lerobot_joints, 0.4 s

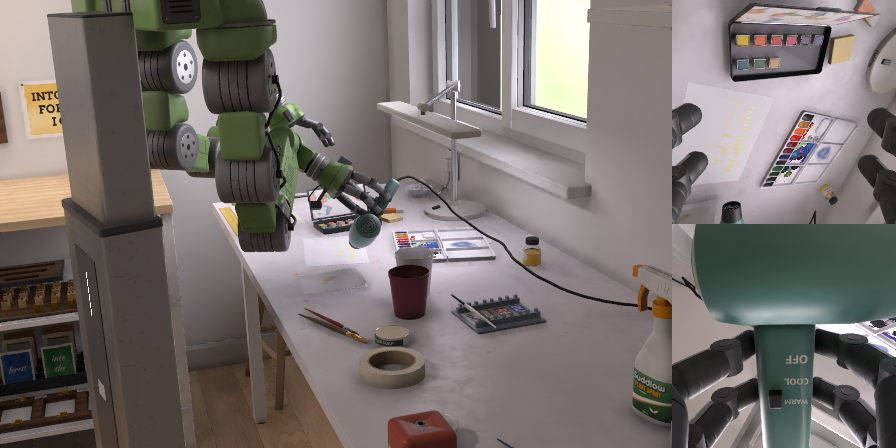R joints -54 2 26 88 67 138 70, 482 -3 153, 63 -54 -56, 27 82 -50, 29, tips 19 -22 146, 18 23 146, -18 23 146, -18 -22 146. L joints 37 -3 62 70 149 151 -89, 517 381 208, 43 -27 -86, 89 -3 45, 109, tips 19 63 147, 18 -62 147, -18 -63 146, -18 63 147. Torso joints 652. Base. Camera -527 -1574 649, 48 84 -27, 86 -51 -5
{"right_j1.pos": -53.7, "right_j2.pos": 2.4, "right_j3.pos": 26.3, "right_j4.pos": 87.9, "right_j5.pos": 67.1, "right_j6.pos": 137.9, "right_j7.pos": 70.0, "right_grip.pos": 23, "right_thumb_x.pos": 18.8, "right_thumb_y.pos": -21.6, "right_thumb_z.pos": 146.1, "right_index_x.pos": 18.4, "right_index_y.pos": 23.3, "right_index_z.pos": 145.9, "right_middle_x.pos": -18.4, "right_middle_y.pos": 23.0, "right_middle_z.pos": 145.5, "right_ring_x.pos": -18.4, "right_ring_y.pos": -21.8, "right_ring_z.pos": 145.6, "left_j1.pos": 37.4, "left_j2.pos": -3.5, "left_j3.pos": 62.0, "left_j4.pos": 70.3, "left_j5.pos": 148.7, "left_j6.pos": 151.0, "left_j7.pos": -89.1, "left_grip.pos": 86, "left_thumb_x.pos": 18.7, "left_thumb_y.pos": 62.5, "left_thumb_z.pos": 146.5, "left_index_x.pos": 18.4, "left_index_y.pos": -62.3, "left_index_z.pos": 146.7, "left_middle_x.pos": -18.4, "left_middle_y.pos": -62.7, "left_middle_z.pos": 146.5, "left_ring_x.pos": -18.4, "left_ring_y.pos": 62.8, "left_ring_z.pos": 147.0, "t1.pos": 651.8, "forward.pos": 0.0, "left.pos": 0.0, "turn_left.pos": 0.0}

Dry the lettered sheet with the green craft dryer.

{"right_j1.pos": -53.7, "right_j2.pos": 1.0, "right_j3.pos": 26.8, "right_j4.pos": 89.2, "right_j5.pos": 66.7, "right_j6.pos": 138.2, "right_j7.pos": 69.3, "right_grip.pos": 11, "right_thumb_x.pos": 17.9, "right_thumb_y.pos": 10.4, "right_thumb_z.pos": 130.1, "right_index_x.pos": 19.4, "right_index_y.pos": -23.7, "right_index_z.pos": 116.9, "right_middle_x.pos": -17.4, "right_middle_y.pos": -24.0, "right_middle_z.pos": 115.5, "right_ring_x.pos": -17.4, "right_ring_y.pos": 23.2, "right_ring_z.pos": 117.5, "left_j1.pos": 37.4, "left_j2.pos": -3.5, "left_j3.pos": 62.0, "left_j4.pos": 70.3, "left_j5.pos": 148.7, "left_j6.pos": 150.9, "left_j7.pos": -89.1, "left_grip.pos": 86, "left_thumb_x.pos": 18.6, "left_thumb_y.pos": 62.7, "left_thumb_z.pos": 146.5, "left_index_x.pos": 18.4, "left_index_y.pos": -62.7, "left_index_z.pos": 146.7, "left_middle_x.pos": -18.4, "left_middle_y.pos": -62.6, "left_middle_z.pos": 146.2, "left_ring_x.pos": -18.4, "left_ring_y.pos": 63.1, "left_ring_z.pos": 146.9, "t1.pos": 651.9, "forward.pos": -0.2, "left.pos": -0.2, "turn_left.pos": 0.0}
